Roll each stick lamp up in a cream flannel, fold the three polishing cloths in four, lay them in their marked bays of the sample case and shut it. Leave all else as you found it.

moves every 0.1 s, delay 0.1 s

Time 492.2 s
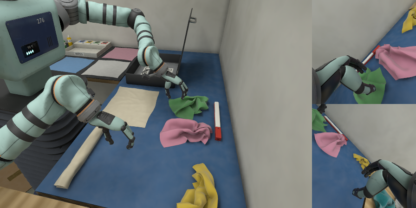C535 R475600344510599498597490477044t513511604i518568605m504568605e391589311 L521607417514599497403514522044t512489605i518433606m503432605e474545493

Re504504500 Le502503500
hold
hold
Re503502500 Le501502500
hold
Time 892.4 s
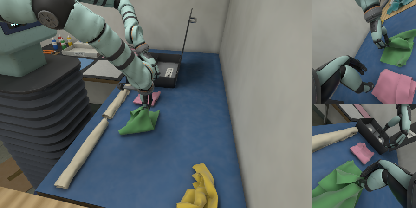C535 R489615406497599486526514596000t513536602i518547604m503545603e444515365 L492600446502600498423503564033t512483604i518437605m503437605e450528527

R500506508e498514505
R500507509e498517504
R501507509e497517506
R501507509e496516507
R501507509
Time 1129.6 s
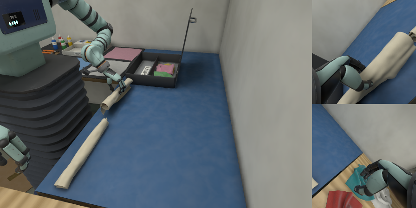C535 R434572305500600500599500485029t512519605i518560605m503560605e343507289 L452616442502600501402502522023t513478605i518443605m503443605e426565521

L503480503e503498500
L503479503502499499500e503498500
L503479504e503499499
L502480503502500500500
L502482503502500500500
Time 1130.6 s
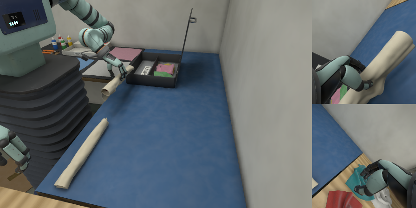C535 R434572305500600500599500485029t512519605i518560605m503560605e342507289 L455599444504600506402503521023t513478605i518443605m503443605e429564522

hold
hold
hold
hold
hold
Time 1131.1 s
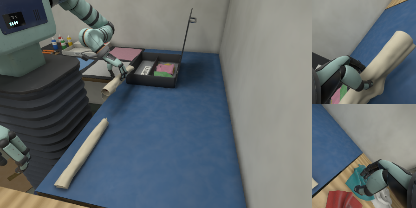C535 R434572305500600500599500485029t512519605i518560605m503560605e342507289 L455599444504600506402503521023t513478605i518443605m503443605e429564521

hold
hold
hold
hold
hold
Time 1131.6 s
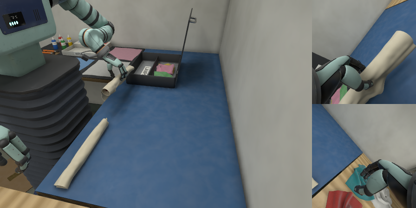C535 R434572305500600500599500485029t512519605i518560605m503560605e342507289 L455599444504600506402503521023t513478605i518443605m503443605e429564521

hold
hold
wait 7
L505494503501499501500
L510490505502499502500
L514488506502499502500
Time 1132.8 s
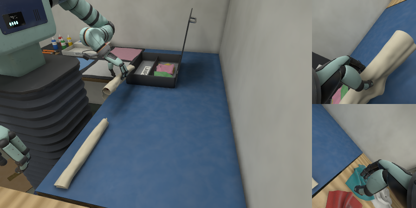C535 R434572305500600500599500485029t512519605i518560605m503560605e342507289 L456598445503600507402502520023t513478605i518443605m503443605e429563521

L517487506502499502500
L517487508503499502500e513488501
L516487510503499502500
L515489511502499501500
L512493513501499501500
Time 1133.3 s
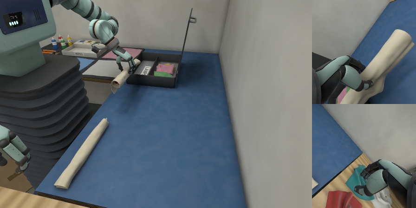C535 R434572305500600500599500485029t512519605i518560605m503560605e342507289 L465592449499599512402497519023t513478604i518443605m503443605e435558522

L508496517
L507497522501500500500
L507498526
L508498529
L509499533500500499500
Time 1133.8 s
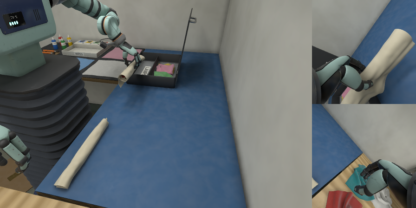C535 R434572305500600500599500485029t512519605i518560605m503560605e342507289 L470591461498599513402496518023t513478604i518443605m503443605e433549531

L510499537
L511498539
L511498540
L511499541501500499500e485459518
L511499542
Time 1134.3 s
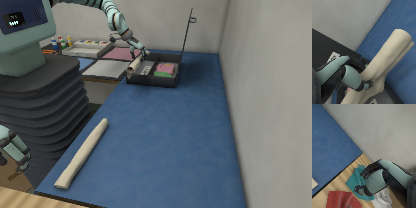C535 R434572306500600500599500485029t512519605i518560605m503560605e342507289 L477591481499599513402496518023t513478604i518443605m503443605e424531545

L510499541
L510498540
L510498538
L510499536
L508499533
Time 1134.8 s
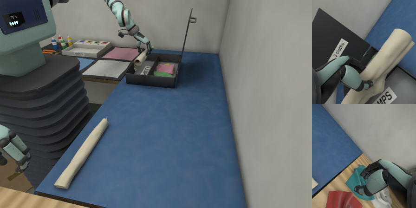C535 R434572306500600500599500485029t512519605i518560605m503560605e342507289 L483591503499599514402497518023t513478604i518443605m503443605e417511549

L507498530
L506499526501500499500
L505500521
L503503517500500498500
L502507515
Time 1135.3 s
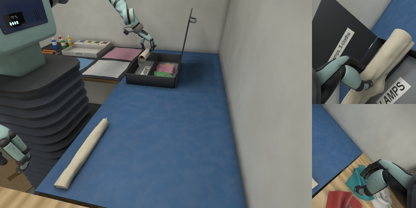C535 R434572306500600500599500485029t512519605i518560605m503560605e342507289 L486592518501599514402498518023t513478604i518443605m503443605e416502549

L500512513500500498500
L499515511500500498500
L499514509500500498500
L499511507500500498500
L499506504
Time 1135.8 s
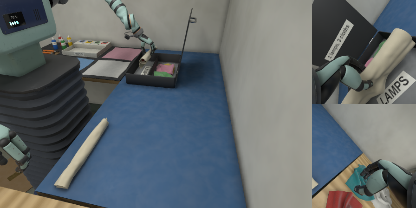C535 R434572306500600500599500485029t512519605i518560605m503560605e342507289 L487599524504599514402501519023t513478604i518443605m503443605e414507550

hold
hold
hold
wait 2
L500498499
hold
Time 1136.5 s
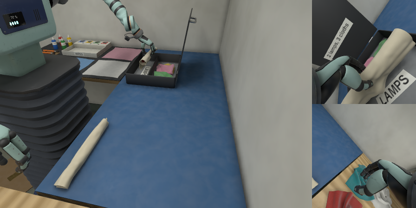C535 R434572306500600500599500485029t512519605i518560605m503560605e342507289 L487601525505599514402502519023t513478604i518443605m503443605e413509551

L500498499
hold
hold
L499498500
hold
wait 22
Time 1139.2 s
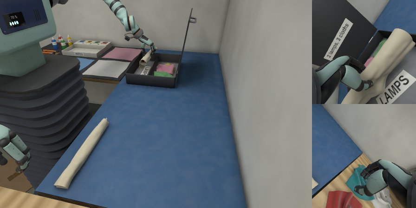C535 R434572306500600500599500485029t512519605i518560605m503560605e342507289 L487601525505599514402502519023t513478604i518443605m503443605e413509551

hold
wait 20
L500504500499500499500
L500510500
L500514500499501498500
L500515500
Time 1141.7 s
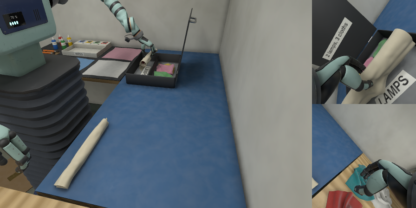C535 R434572306500600500599500485029t512519605i518560605m503560605e342507289 L487603525505599513402503519023t513478604i518443605m503443605e413512551

L500515500
L500513500500500499500
L498510500
L497508501500500501500
L495506501501500502500
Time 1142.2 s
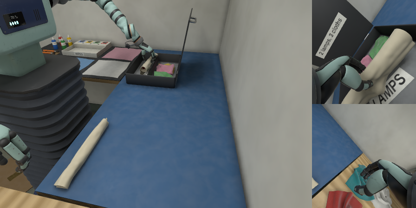C535 R434572306500600500599500485029t512519605i518560605m503560605e342507289 L487612525507599512402505519023t513478604i518443605m503443605e411522551

L494505501501499503500
L492505502501499504500
L492504502501499505500
L492504502501499505500
L492504502501500505500
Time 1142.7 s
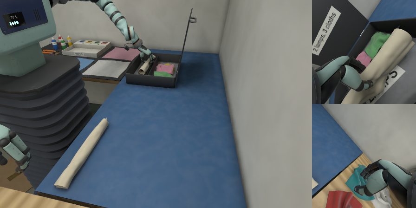C535 R434572306500600500599500485029t512519605i518560605m503560605e342507289 L484616526501599514402498518023t513478604i518443605m503443605e412522550

L492504502501500506500
L493504502501499506500
L492504502501499506500
L492504501501499507500
L493504501501499507500
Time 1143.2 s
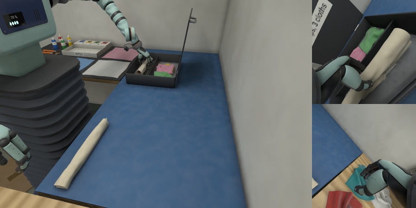C535 R434572306500600500599500485029t512519605i518560605m503560605e342507289 L479619527490598515402487517023t513478604i518443605m503443605e415521550

L493504502500499506500
L493503502500499505500
L495501501500500504500
hold
L499499500500500501500
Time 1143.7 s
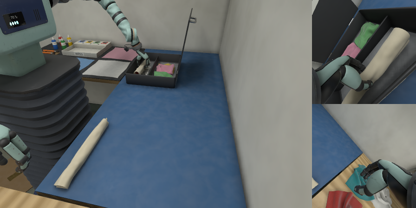C535 R434572306500600500599500485029t512519605i518560605m503560605e342507289 L476622528479597515404477516023t513478604i518443605m503443605e417521549

hold
hold
hold
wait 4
L499499500
L498500500501500501500
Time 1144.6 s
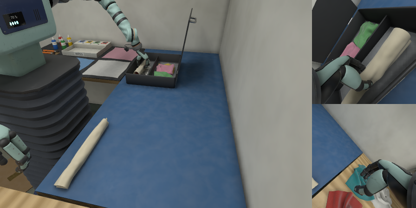C535 R434572306500600500599500485029t512519605i518560605m503560605e342507289 L475622528478596515404476516023t513478604i518443605m503443605e418521549

L497501500501501503500
L497502501500501503500
L497503501500501503500
L497503501501501504500
L496503501501501504500
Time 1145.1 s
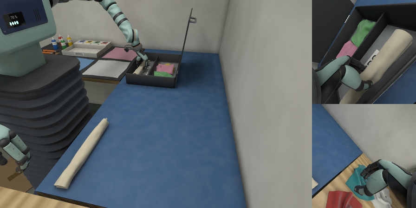C535 R434572306500600500599500485029t512519605i518560605m503560605e342507289 L474624528474595516406472517023t512478604i518443605m503443605e419522549

L497502501500501503500
L497501500500501503500
L498500500
hold
hold
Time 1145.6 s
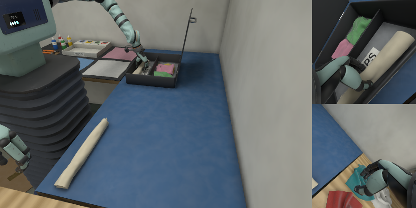C535 R434572306500600500599500485029t512519605i518560605m503560605e342507289 L473625529469593518408466518023t512478604i518443605m503443605e420523548

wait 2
L500499500t502484496i499510497
L501499499t501486496i499509497m500504499
L502499499t501490497i499506498m500503499
L502498499t501497499i500501499m501500500
L502498499t500505500i500494500m500494501
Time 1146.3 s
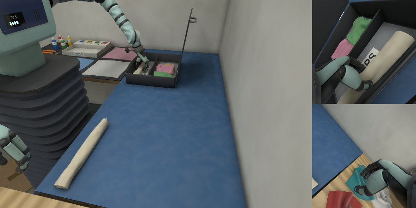C535 R434572306500600500599500485029t512519605i518560605m503560605e342507289 L473626528469593518408466518023t512478604i518443605m503443605e420523548

L502498500t500503500i500497500m500497500
L501498500t500509500i500491500m500492500
Lt500504500i500497500m500498500
L500496500t500507500i500494500m500494500
L500492500t500502500i500499500m500498500
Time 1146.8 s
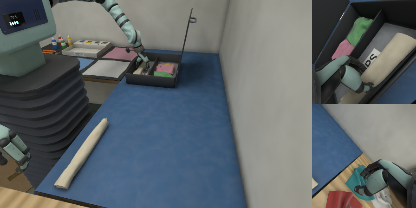C535 R434572306500600500599500485029t512519605i518560605m503560605e342507289 L474625528469593518408466518037t513485604i518436605m503436605e421523548

L499488500499499500500t500504500i500497500m500496500
L499485500498499499500t500502500m500498500
L499482501497500499500t500503500i500497500m500498500
L499481500497500499500
L500480499497500499500m500499500
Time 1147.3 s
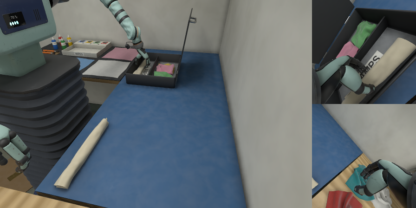C535 R434572306500600500599500485029t512519605i518560605m503560605e342507289 L474619528470594515407467519044t512489604i518433605m503432605e420517548

L501478497497500498500m500499500
L502476495497499496500
L502475493497499495500
L502475492497500494500
L502476492497500494500t500501500i500499500m500499500
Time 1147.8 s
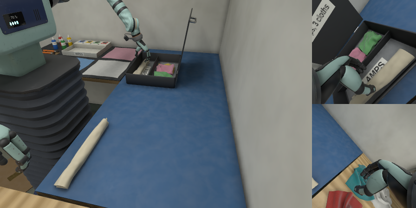C535 R434572306500600500599500485029t512519605i518560605m503560605e342507289 L476607526476596510405474519047t512490604i518431605m503431605e418507549

L502479493497500495500
L501484495497500497500
L501491497
hold
hold
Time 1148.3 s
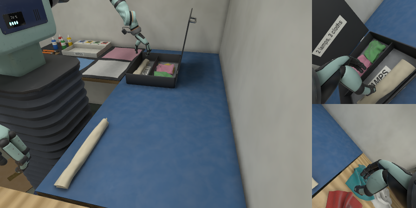C535 R434572306500600500599500485029t512519605i518560605m503560605e342507289 L477598522483598506404482520048t512491604i518430605m503430605e416498548

hold
hold
L499498491500500499500
L500498481500500498500
L501498474499500498500
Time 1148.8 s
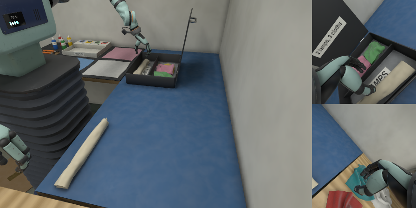C535 R434572306500600500599500485029t512519605i518560605m503560605e342507289 L477598520484599505404483520048t512491604i518430605m503430605e416499548

L502497470499501498500
L502497467499501498500
L502498465499501498500
L502497463499501498500
L501497461498501498500
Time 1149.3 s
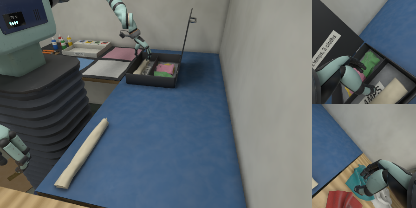C535 R434572306500600500599500485029t512519605i518560605m503560605e342507289 L479598502488599504403487522048t512491604i518430605m503430605e419507549

L500497460498501497500e511527495
L499498460t500501500i500499500m500499500e513529493
L498498459499501498500e515530490
L497498459499501498500
L495498461499500498500
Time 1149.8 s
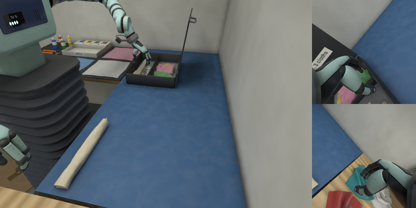C535 R434572306500600500599500485029t512519605i518560605m503560605e343507289 L479597479492600502403491524049t512492604i518430605m503430605e425523546

L492498461499500498500
L490498462
L489499462500500499500
L488500461500500498500
L488500459
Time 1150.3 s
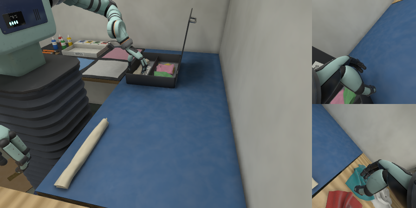C535 R434572306500600500599500485029t512519605i518560605m503560605e343507289 L475597458494600502403494523050t512492604i518430605m503430605e433540536

L488500459499501499500
L487501458499501499500
L486501457e512528460
L486501457500500499500e510526457
L486501457e506524456
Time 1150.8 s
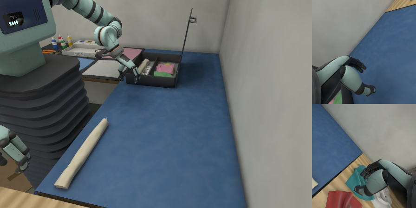C535 R434572305500600500599500485029t512519605i518560605m503560605e343507289 L468598434496600501403496524050t512492604i518430605m503430605e441558516

L486501457499500499500e503522455
L485502458499500498500e501519456
L485502458e499516456
L486502460499500499500e496513457
L486503461e495510459
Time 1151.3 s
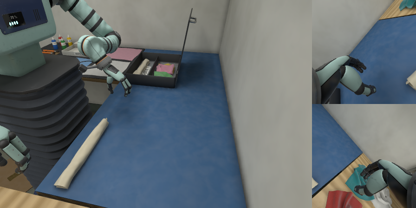C535 R434572305500600500599500485029t512519605i518560605m503560605e343507289 L461600409498600501403498524050t512492604i518430605m503429605e442569491

L486503462499500499500e495506461
L486503464e495504463
L487503466499500499500e494502466
L486504467e494500467
L485506469499500499500
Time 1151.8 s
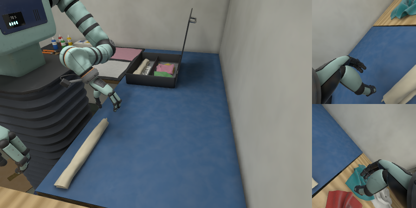C535 R434572305500600500599500485029t512519605i518560605m503560605e343507289 L454603388500600501403500524050t512492604i518430605m503430605e439573469

L484508470499500498500
L481511471
L479513472499499499500e494493471
L479514475e501487471
L480514477499499499500e502484472
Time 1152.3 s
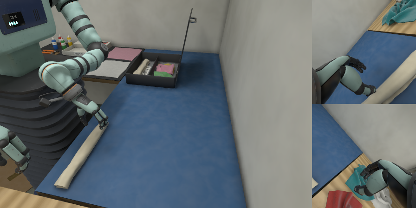C535 R434572305500600500599500485029t512519605i518560605m503560605e343507289 L444609371502600500403502522050t512492604i518430605m503429605e434571452

L483512481e500485475
L487508486499499500500e499488480
L492503493e499493488
hold
hold
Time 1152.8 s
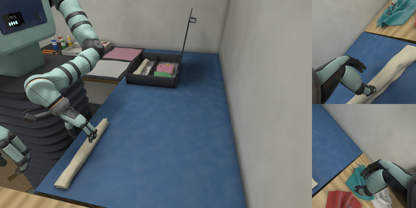C535 R434572305500600500599500485029t512519605i518560605m503560605e343507289 L437615363503600500402503521050t512492604i518430605m503429605e434565440

hold
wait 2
L499499502
hold
L500499502
hold
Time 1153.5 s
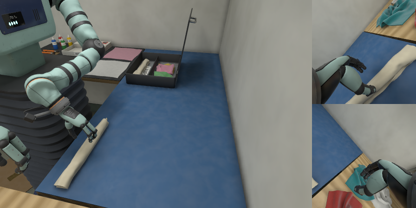C535 R434572305500600500599500485029t512519605i518560605m503560605e343507289 L437615363503600500402503521050t512492604i518430605m503429605e434565440

hold
hold
L499502501
L499507501e502496496
L499509501e502495496
